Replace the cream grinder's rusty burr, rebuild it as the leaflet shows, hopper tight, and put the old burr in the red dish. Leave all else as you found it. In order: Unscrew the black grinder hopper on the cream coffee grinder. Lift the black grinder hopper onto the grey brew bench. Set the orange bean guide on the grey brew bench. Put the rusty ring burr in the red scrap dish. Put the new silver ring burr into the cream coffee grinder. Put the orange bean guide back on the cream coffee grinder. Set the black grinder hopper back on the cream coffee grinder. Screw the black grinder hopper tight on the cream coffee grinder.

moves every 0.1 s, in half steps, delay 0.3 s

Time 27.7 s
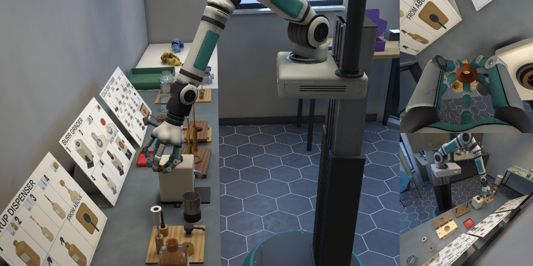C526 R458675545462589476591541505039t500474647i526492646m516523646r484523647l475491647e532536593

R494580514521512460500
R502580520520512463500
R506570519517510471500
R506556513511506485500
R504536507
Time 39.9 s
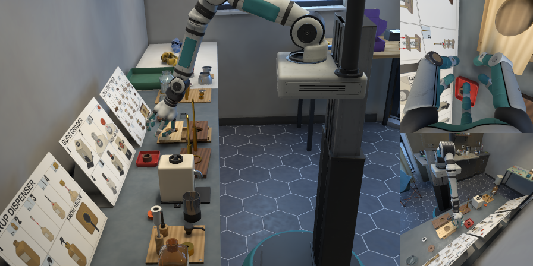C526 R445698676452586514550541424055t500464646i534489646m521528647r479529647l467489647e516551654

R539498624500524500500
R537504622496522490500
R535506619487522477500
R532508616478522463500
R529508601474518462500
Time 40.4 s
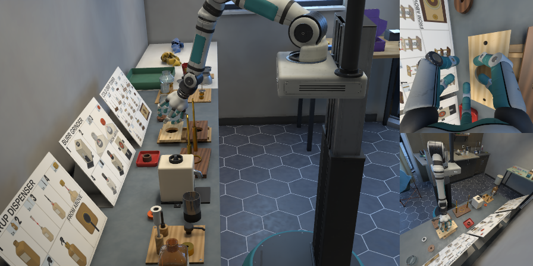C526 R454697706448581527530547417055t500464646i534489646m521528647r479529647l467489647e522552671

R525508585474514465500
R523510576475512466500
R522512569478512469500
R521514565481510476500
R519516561484510482500
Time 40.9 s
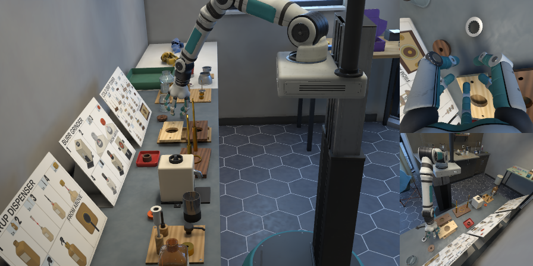C526 R462700734477596517525522406055t500464646i534489646m521528647r479529647l466489647e527561684

R517518552488508487500
R514522536493506493500
R507520520
R504512507
R501502501
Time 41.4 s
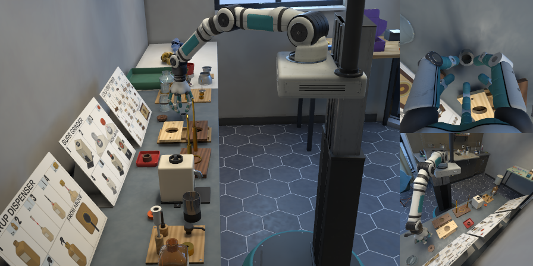C526 R468706752500600500518500402055t500464646i534489646m521528647r479529647l466489647e530584693

hold
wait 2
R501498499500502500500
R503500500t500502500i498500500m498498500r501498500l502500500
R505504503t500503499i497501499m497497499r502496499l504501499
R508508506t500500501i500500501m499500500r500499500l501500500
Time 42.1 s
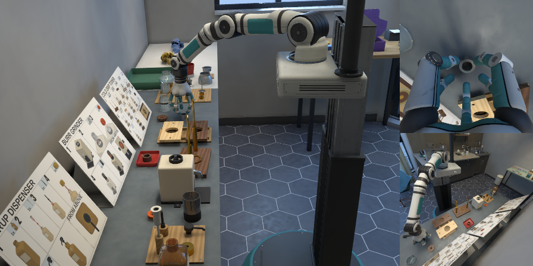C526 R469708754500600500517500402055t500464646i534489646m521528647r479529647l466489647e531591694

R505514503t500501500i499500500m499499500r501498500l501500500
R503518500t500505498i493502497m495493497r505494497l507502497
R503520497t500501500i499500500m501500500r500501500l500500501
R503516497m501502501r499502501l499500501
hold
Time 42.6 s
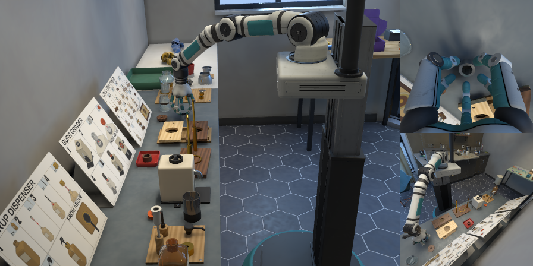C526 R469711756500600500517500401051t500466647i532490647m519527646r480527646l469490646e532595694

hold
Rl499500500
hold
hold
hold
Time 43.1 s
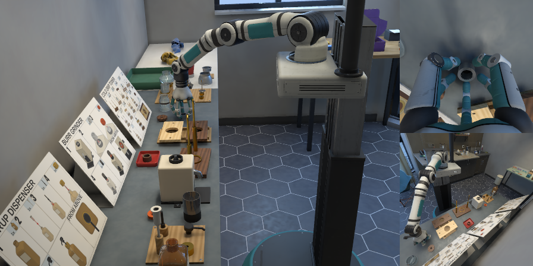C526 R470714756500600500517499401050t500467647i531490646m519527647r481527647l469490647e532599694

R502498496
R500498494
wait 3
Rt500503500i498501500m499497500r502497500l503501500
Rt500506500i495502500m497494500r504494500l506502500
Rt500509500i491503500m495492500r506492500l509503500
Rt500511500i490503500m493491500r506491500l510503500
Rt500511500i489504500m493491500r507491500l511503500
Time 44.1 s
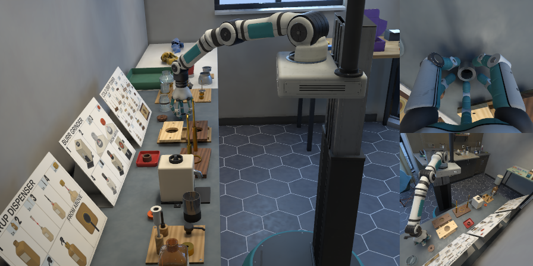C526 R469714755500600500517500401049t500468647i531490646m519526647r481526647l469490647e532599694

Rt500502498i497501498m497497497r503496497l503501498
Rt500506495i490503494m493491493r507490493l509503494
Rt500511492i484505489m489485488r511484488l516505489
R502490496t500513493i482506490m489485490r512484489l517506490
R500472492501498501500r511485490
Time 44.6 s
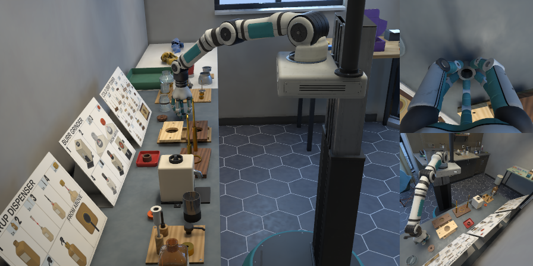C526 R469714755500600500517500401033t500476648i524492648m515520649r486520649l477493648e532599694

R498458483504496504500i483505491
R495460464510496508500m490486491
R494466452512494511500l516507491
R493468447511492512500
R492470443513492518500
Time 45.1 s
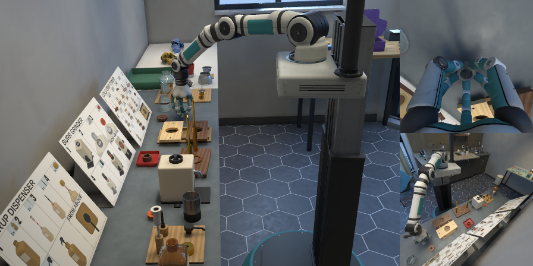C526 R469710754499600501518501402031t500476646i523492646m514519646r486519647l478492646e531590694

R491474436520492525500
R492474432523490528500
R493476426524488530500
R491474412528486534500
R486472394528484537500
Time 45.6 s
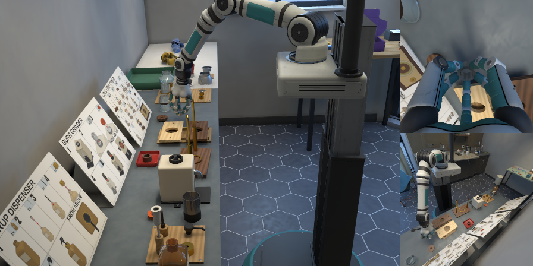C526 R466703742486598512522515404031t500476646i523492646m514519646r486519647l478492646e528565688

R481470383517482528500
R481470380506480513500
R479470381500478503500
R479470381496476496500
R481472380495476491500
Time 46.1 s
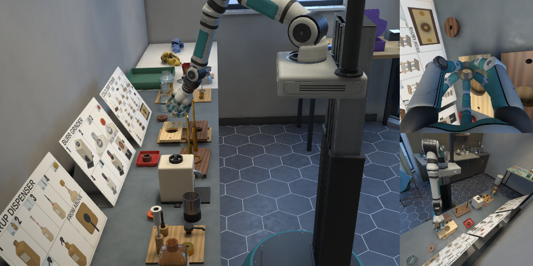C526 R462696718455584530525544414031t500476646i523492646m514519646r486519647l478492646e526550675

R481472380495476491500
R481472380495476491500
R481472380498476491500
R482474379498476491500
R481474377498476491500
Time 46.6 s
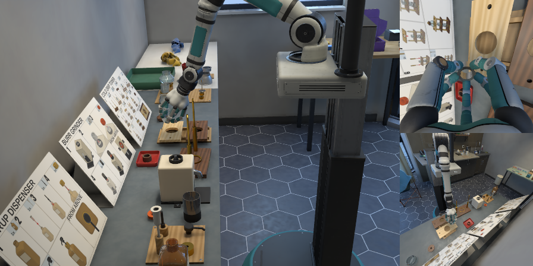C526 R456688682451586518545542421031t500476646i523492646m514519646r486519647l478492646e523540658

R482474379498474491500
R485474379496474493500
R491474379499476493500
R494474376499476493500
R504474376499476493500
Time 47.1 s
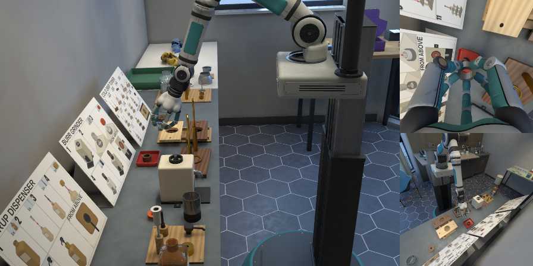C526 R451682649456590506565536433031t500476646i523492646m514519646r486519647l478492646e523534640

R514474375500474492500
R525474375502474485500
R533474379503476476500m491486491r510484490
R542474385505476466500
R550476388508476461500
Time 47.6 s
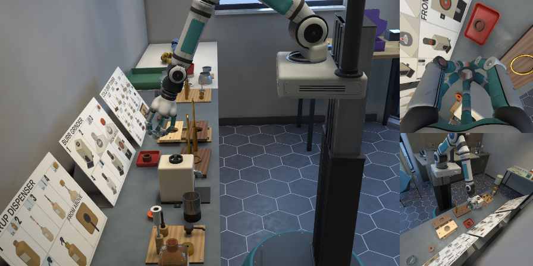C526 R451675616462593496581531450031t500476646i523492646m514519646r486519647l478492646e526530625

R558480397509476465500
R560482405507476472500
R553492428505482482500
R539502451502486490500
R522516477
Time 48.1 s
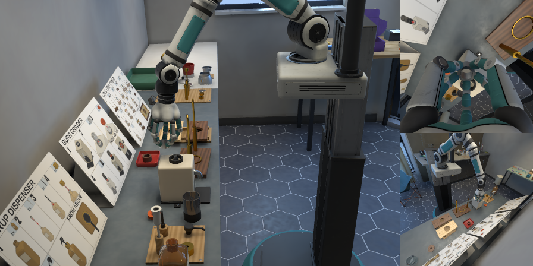C526 R463670585491600498595508471031t500476646i523492646m514519646r486519646l478492646e531529609

R507522493
R503516500
hold
R504498502500500500500
hold
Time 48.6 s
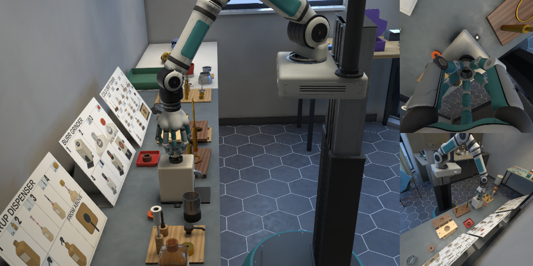C526 R472671574500600500598500482031t500476646i523492646m514519646r486519646l478492646e531531602

hold
R501502501
R503506503
R503506503
R503506503
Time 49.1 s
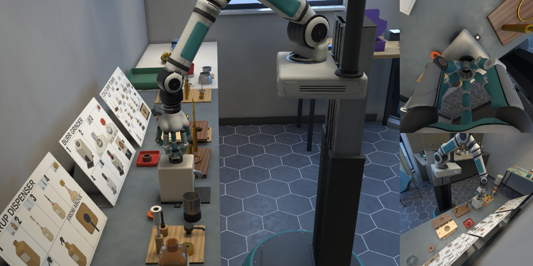C526 R472673573500600500598500482031t500476646i523492646m514519646r486519646l478492646e531532602

R501508501
R503510500
R503508500
R503506503
R503506503
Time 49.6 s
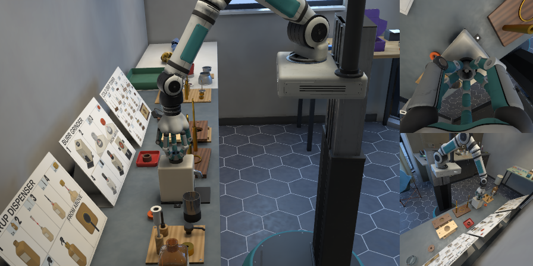C526 R472675574500600500598500482031t500476646i524492646m515519646r487519646l478493646e530533602

R503496500i482505491m490487493r509484491l515507492
hold
R501498501
hold
hold
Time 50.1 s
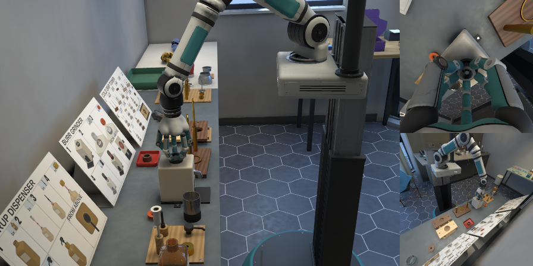C526 R472677574500600500598500482031t500476646i524492646m515519646r487519646l478493646e529534601

hold
Rt500508497i489503495m494492496r505490495l509504496
Rt500501499i498501499m499498499r501498499l502501499
R503498500500498500500t500499500i501500500m500501500r500501500l499500500
Rm500501500
R504498502t500499500m500501500r499500500l499500500
Ri500500499m501501500r499500500
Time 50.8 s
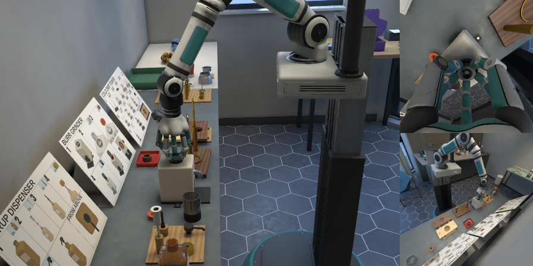C526 R472676574500600500598500482033t500475646i525492646m515519647r486520647l477492646e529534601

Rt500496500i503499500m502503500r497503500l496499500
Rt500495500i506498500m504506500r496505500l495498500
hold
Ri502499500m501503500l497499500
R501494501m500501500l498500500
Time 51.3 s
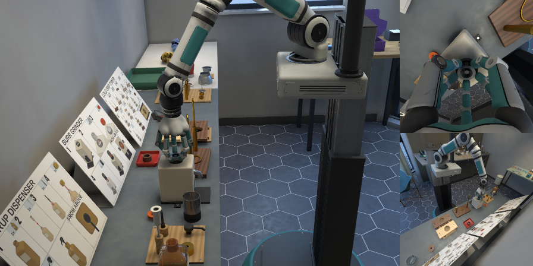C526 R472677573500600500598500483040t500471647i527491646m517522647r484522647l474491646e530534601

R501482501t500496500i503499500m502503500r498504500l495499500
R501468499499502501500t500493500i506498500m504506500r496506500l492498500
R497460484497498505500
R488460463494494514500t500496500i504499500
R475472436484492533500
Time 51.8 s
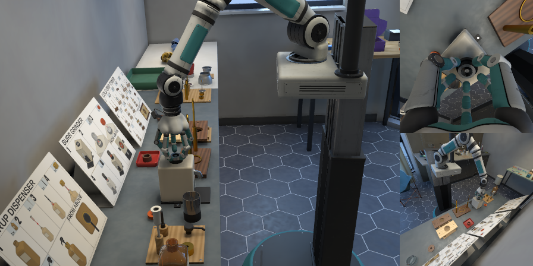C526 R472674573500600500598500483051t500466647i532489646m520527647r480527647l468490647e530533602

R466490417473490551500
R458514411469488555500
R449538411472490549500
R442564423483494526500
R441580437499496501500
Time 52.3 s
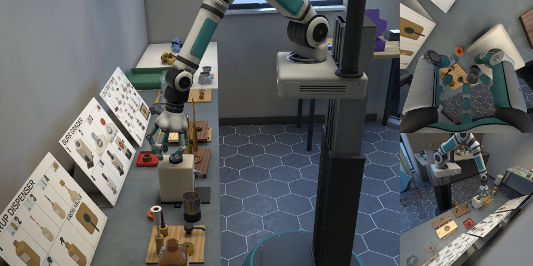C526 R464668557473595485596525487062t500461647i537488646m523531647r477531647l463488647e536528599

R457582464514498479500
R477578486522500464500
R489574499523500460500
R501576507523500460500
R509578513523502463500
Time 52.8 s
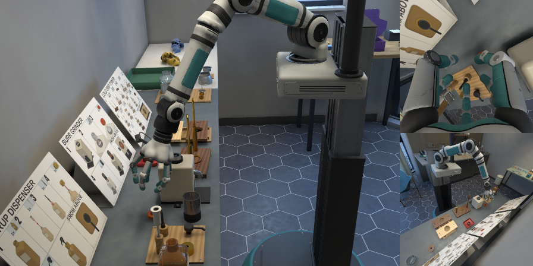C526 R451687541470593481595529491062t500461647i537488646m523532647r477531647l463488647e527548589

R512566513515502475500
R509550510506500489500
R505526506503500497500
R503510503
hold
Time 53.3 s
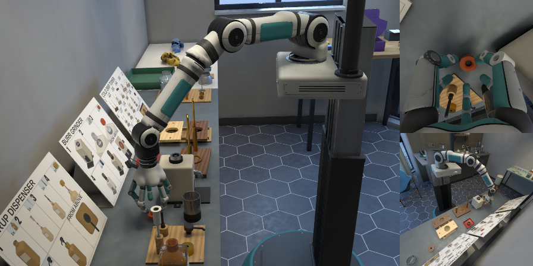C526 R452706543499600499600501493062t500461647i537488646m523532647r477531647l463488647e519577585

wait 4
R504498504
hold
hold
R503496503
hold
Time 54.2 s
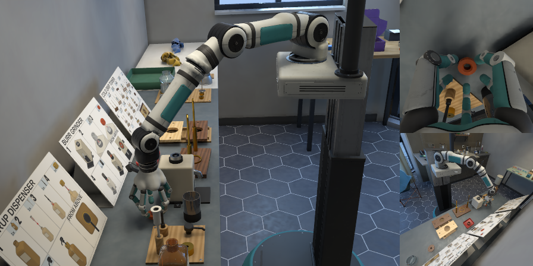C526 R452710544500600500600500493062t500461647i537488646m523532647r477531647l463488647e519581585

R501498501t500501500i499500500m499499500r501498500l501500500
R501512501m499498499r502497499l502500499
R503526503t500506498i493502498m495494498r505493497l508502498
R504530504t500502500i498501500m499499500r500499500l502501500
R503524503t500504499i495502499m497496499r503496499l504501499
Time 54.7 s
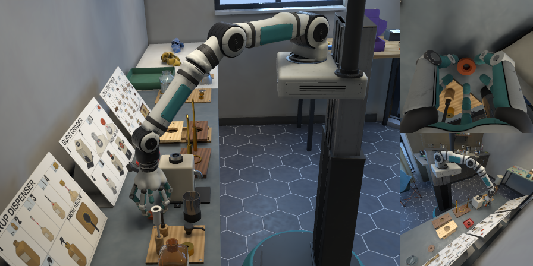C526 R452710544500600500600500493062t500461647i537488646m523531647r478531647l463488647e519581585

R503514500t500499501i502500501m501502501r498503501l498499501
hold
Rm502502501
R503496503
Rt500501500i499500500m500499500r500500501l500501500
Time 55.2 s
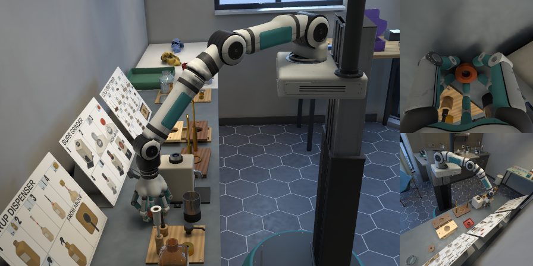C526 R452716544500600500600500493052t500465646i532489646m520527646r481527646l467489646e519588585

Rt500505500i496501500m498497500r502497500l504502500
Rt500508500i493502500m495494500r505494500l507503500
Rt500510500i490503500m494492500r506492500l510503500
Rt500510500i489503500m493491500r507491500l511503500
Rt500506500i489504500m493490500r503495500l511503500
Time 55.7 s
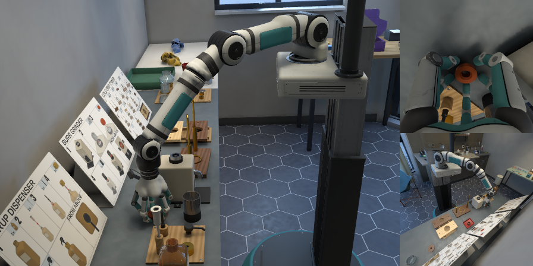C526 R452716544500600500600500493054t500466647i533489646m521528646r479529647l466489646e519588585

Rt500504498i495501497m497496497r503495497l504501497
Rt500508495i489503493m493490493r507489493l510503493
Rt500513493i483505490m490485489r511484490l517506490
R503482500499500501500i484505491m490486491
R501460499497500503500r510486492l516506492
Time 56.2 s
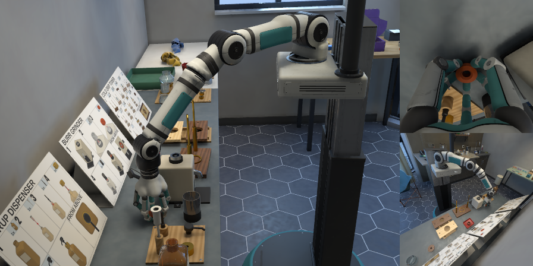C526 R452716544500600500600500493040t500473648i526492649m516523649r483524648l473491648e519587585

R501434489492498512500t500512494i485505492
R503414479486496523500
R507408475478496533500
R512414478474496540500
R518418484474496543500
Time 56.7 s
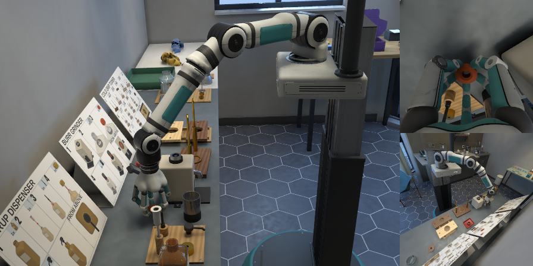C526 R452709543496600498600504493039t500474647i526492646m516522646r484523646l474491646e519578585

R534418502474498540500
R550418525477498531500
R558422555492502512500
R557432575506506489500
R544448582520508466500
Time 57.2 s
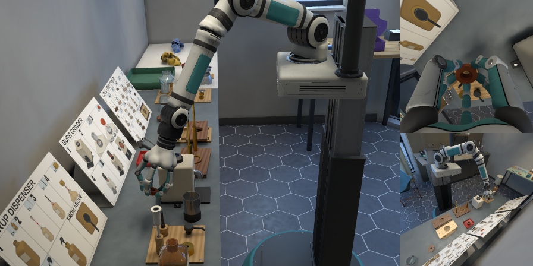C526 R455686537463590475593536492039t500474646i526492646m516522646r484523646l474491646e528547587

R530460584529510452500i485504493m491486493l515507493
R521468589531512448500
R520476595528514451500
R516492580520514463500
R512510559511510479500
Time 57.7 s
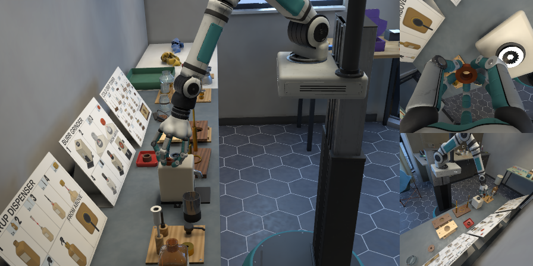C526 R468670556474595484596524489039t500474646i526492646m516522646r484523646l474491646e536529598

R510522532505506490500i485505493m491486492r509485492
R505524512
R503518503
hold
hold
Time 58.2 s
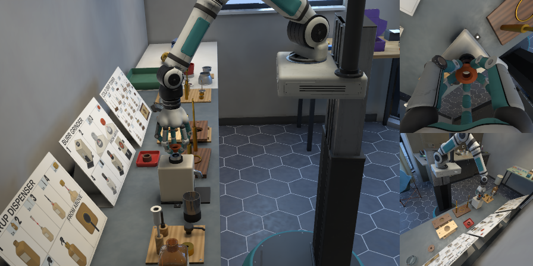C526 R472670574500600499598500481039t500474646i526491646m516522646r484523646l474492646e532530603

hold
R501500501
R500504503
R500508503
R503510503
R504510502
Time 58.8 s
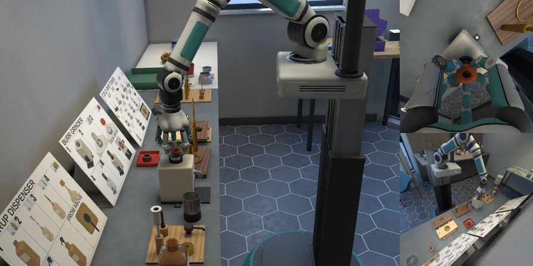C526 R472673574500600500598500481039t500474646i526492646m516522646r484523646l474492646e531532602

R504508502m490487492r508484492l515506492
R501506501
hold
R501498501
hold
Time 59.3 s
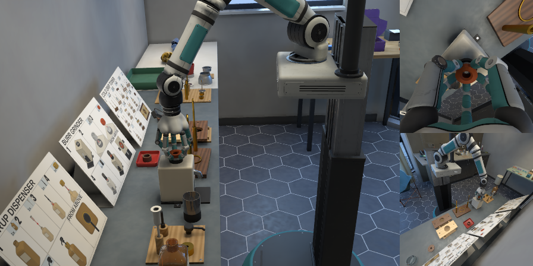C526 R471675574500600500598500481039t500474646i526492646m516522646r484523646l474492646e530533602

hold
hold
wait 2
R504498502t500508497i490503496m494491496r506490495l510504496
R504498502500498500500t500502499i498501499m499498499r502497499l502501499
Rt500499500i501500500m500501500r500501500l499500500
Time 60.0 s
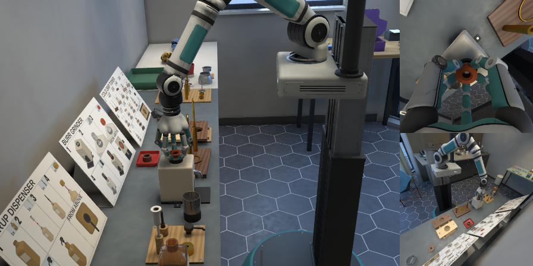C526 R471675574500600500598500481039t500474646i526492646m516523646r483523646l474491646e530534602

R503498503
Rm500501500r499500500
Rt500499500i501500500m501500500r499500500l499500500
Rt500496500i504499500m502503500r498503500l497499500
Rt500493500i506498500m504504500r497505500l494498500
Rr498504500
Rt500497500r499502500l497499500
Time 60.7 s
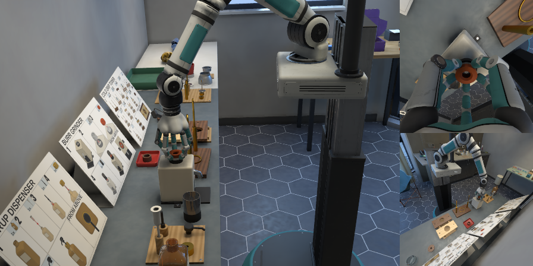C526 R471675574501600500598499482044t500471647i528491646m517525646r482525647l471491646e530533602

R501494501t500499500
R501478501t500496500i504498500m503503500r498503499l496499500
R504462496500500503500t500492500i507497500m505506500r496506499l493498500
R512456484495494510500t500490500i510497500m506508500r494508500l491497500
R522460464490486519500l493498500
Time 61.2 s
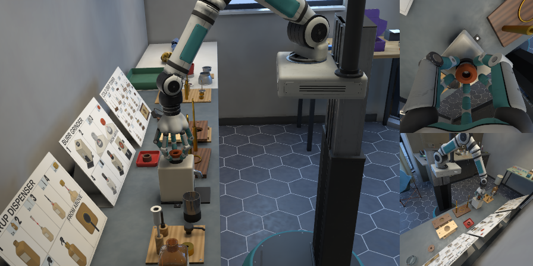C526 R471675574501600500598499482054t500465647i533490646m520528647r479529647l466489646e530533602

R531470445484476536500
R536482433476470548500
R539502424476466548500
R537526421484464536500
R529554425504464504500
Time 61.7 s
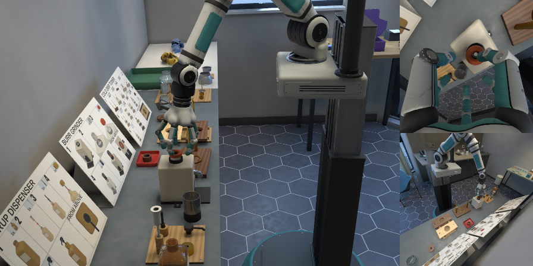C526 R475665564481598490598518494075t500454647i544486646m527536647r474537647l457486646e539524602

R523578436527466476500
R517586450536470459500
R512584465536478457500
R508564482526486469500
R504546496511492485500
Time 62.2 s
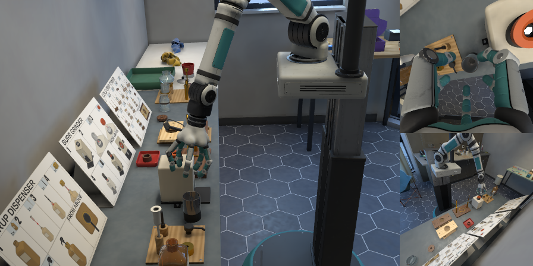C526 R483678545480597485594523526075t500454647i544486646m527537647r473537647l457486646e540529591

R504522502502498496500
R503508503500500500500
R501500501
hold
hold
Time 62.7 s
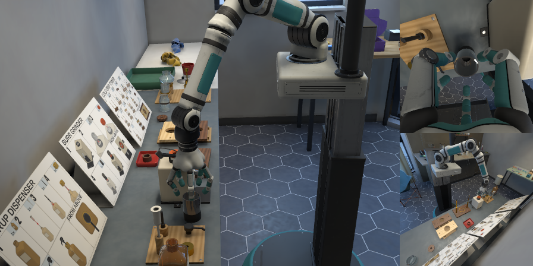C526 R485692542500600500593500536076t500454647i544486646m527537647r473537647l457486646e532548582

hold
R503518503t500502500i497500500m499498500r501498500l502500500
R503540503t500504499i495501499m497496499r503495499l505501499
R503552503t500501500i499500500m499499500r501499500l501500500
R501548501t500502500i498501500m498498500r502498500l502501500
R504538502t500500501i500500501m500501500r499501500l499500500
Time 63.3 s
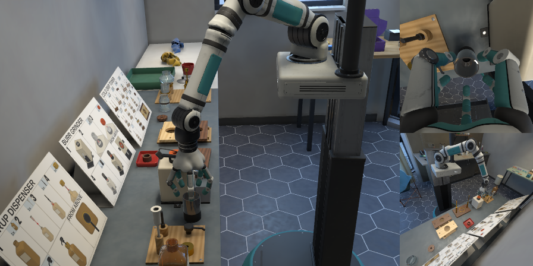C526 R485694542500600500593500536075t500455647i544486646m527537647r473537647l457486646e532549581

R503524500
R501510501t500499500m501501500r499501500l499500500
R501502501
hold
hold
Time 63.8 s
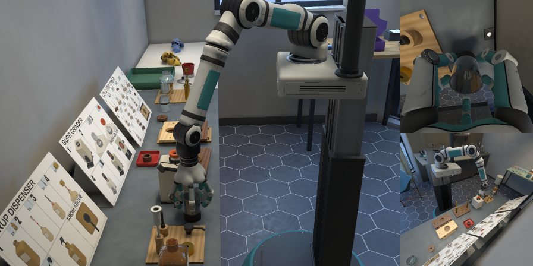C526 R485705542500600500593500536070t500457647i541487647m525535646r475534646l459487646e529558579

Rt500502500i498501499m499499500r501499500l501500500
Rt500506500i495502499m497496500r503496500l504501500
Rt500509500i495502500m495494500r505493500l507502500
Rt500505500i496501500m497497500r503496500l509503500
Rt500505500i496501500m497496500r503496500l504501500
Ri495501500m498496500r502497500l504501500
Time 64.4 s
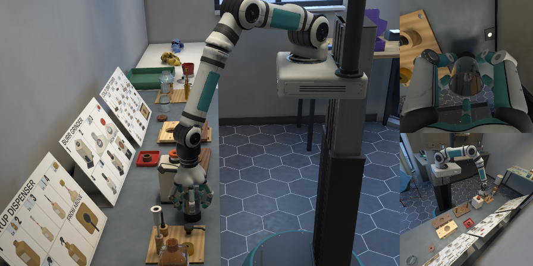C526 R485706542500600500593500536068t500459647i539488646m525534646r475534646l460487646e529559579

Rt500504499i495502499m497496499r503495499l505502499
Rt500513494i482506492m489485492r511484492l519506492
R501494501t500521490i471509485m483476486r518476485l528509485
R503476500499500501500t500519491i474508487m485479488r516478487l525508487
R503452497495500507500t500517492i476507489m486480489r515479488l523508489
R503422492483498520500t500516493i477508489r514480489
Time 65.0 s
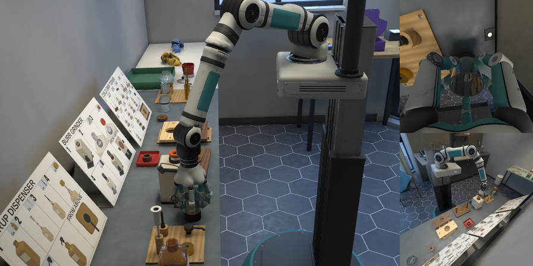C526 R485706542500600500593500536052t500467646i533489646m520528646r480528646l468489646e529559579

R503402492470496535500
R503396503462498545500t500517493r514479488
R500400518461502549500
R492398542468508539500
R484396560482512522500
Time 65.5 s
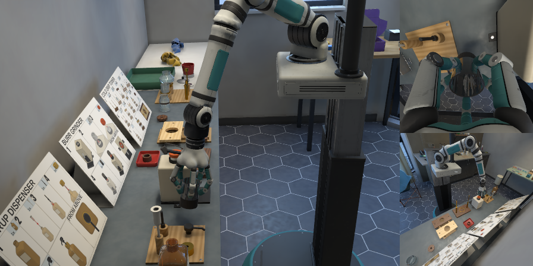C526 R484688540481597484590523536052t500467646i533489646m520528646r480528646l468490645e535543583

R478408565503512497500
R475428562520512474500
R473440559526512460500
R467454570529516452500
R465470580531518448500
